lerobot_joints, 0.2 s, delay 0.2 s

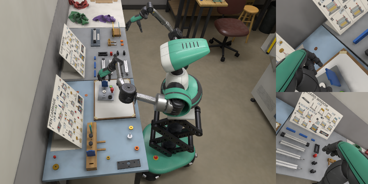R joints 124 93 -68 105 -87 98 -168, 404 -459 329, 0 1 -100, 100 0 0, 96, tips 15 -12 123, 21 106 124, 4 106 125, -13 107 122, -28 104 102. L joints 109 4 -98 79 63 -80 88, 574 -98 94, -1 -2 -100, -99 -15 1, 37, tips 15 -11 124, 15 -82 125, 6 -43 74, -10 -40 65, -22 -39 59. Torso joints 197. Base. Camera 241 1089 1286, 4 -68 -73, -99 -12 6
{"right_j1.pos": 123.8, "right_j2.pos": 93.1, "right_j3.pos": -68.3, "right_j4.pos": 104.8, "right_j5.pos": -86.8, "right_j6.pos": 97.8, "right_j7.pos": -167.7, "right_grip.pos": 100, "right_thumb_x.pos": 15.0, "right_thumb_y.pos": -12.0, "right_thumb_z.pos": 123.1, "right_index_x.pos": 21.1, "right_index_y.pos": 105.7, "right_index_z.pos": 124.2, "right_middle_x.pos": 4.0, "right_middle_y.pos": 106.3, "right_middle_z.pos": 125.3, "right_ring_x.pos": -12.5, "right_ring_y.pos": 106.7, "right_ring_z.pos": 121.6, "right_little_x.pos": -28.1, "right_little_y.pos": 104.4, "right_little_z.pos": 102.2, "left_j1.pos": 108.8, "left_j2.pos": 4.0, "left_j3.pos": -98.0, "left_j4.pos": 79.2, "left_j5.pos": 63.1, "left_j6.pos": -80.2, "left_j7.pos": 87.9, "left_grip.pos": 38, "left_thumb_x.pos": 14.7, "left_thumb_y.pos": -11.1, "left_thumb_z.pos": 124.4, "left_index_x.pos": 14.9, "left_index_y.pos": -81.9, "left_index_z.pos": 125.2, "left_middle_x.pos": 6.3, "left_middle_y.pos": -43.3, "left_middle_z.pos": 74.2, "left_ring_x.pos": -10.1, "left_ring_y.pos": -40.4, "left_ring_z.pos": 64.9, "left_little_x.pos": -21.5, "left_little_y.pos": -39.0, "left_little_z.pos": 59.0, "t1.pos": 197.2, "forward.pos": 0.0, "left.pos": 0.0, "turn_left.pos": 0.0}

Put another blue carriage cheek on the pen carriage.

{"right_j1.pos": 123.9, "right_j2.pos": 93.2, "right_j3.pos": -68.3, "right_j4.pos": 104.8, "right_j5.pos": -86.8, "right_j6.pos": 97.8, "right_j7.pos": -167.8, "right_grip.pos": 100, "right_thumb_x.pos": 14.9, "right_thumb_y.pos": -12.0, "right_thumb_z.pos": 123.1, "right_index_x.pos": 21.1, "right_index_y.pos": 105.6, "right_index_z.pos": 124.3, "right_middle_x.pos": 3.9, "right_middle_y.pos": 106.3, "right_middle_z.pos": 125.3, "right_ring_x.pos": -12.6, "right_ring_y.pos": 106.7, "right_ring_z.pos": 121.6, "right_little_x.pos": -28.2, "right_little_y.pos": 104.3, "right_little_z.pos": 102.2, "left_j1.pos": 112.2, "left_j2.pos": 19.9, "left_j3.pos": -97.8, "left_j4.pos": 94.4, "left_j5.pos": 64.6, "left_j6.pos": -81.4, "left_j7.pos": 87.2, "left_grip.pos": 38, "left_thumb_x.pos": 14.6, "left_thumb_y.pos": -11.2, "left_thumb_z.pos": 124.4, "left_index_x.pos": 14.9, "left_index_y.pos": -82.1, "left_index_z.pos": 125.2, "left_middle_x.pos": 6.3, "left_middle_y.pos": -43.3, "left_middle_z.pos": 74.4, "left_ring_x.pos": -10.1, "left_ring_y.pos": -40.4, "left_ring_z.pos": 65.9, "left_little_x.pos": -21.6, "left_little_y.pos": -39.5, "left_little_z.pos": 58.5, "t1.pos": 197.1, "forward.pos": 0.0, "left.pos": 0.1, "turn_left.pos": 0.0}
